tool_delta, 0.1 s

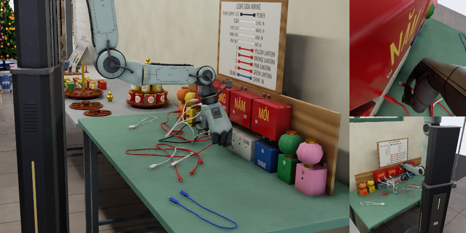R 184 507 1701, 6 89 45, 34 41 -85, 0, tips 22 44 129, 25 65 131, 8 54 76, -13 52 67. Base. Camera 546, 0 23 97, 100 -2 0

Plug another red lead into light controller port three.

R500500500t503510495i502490494m500500500r500500501
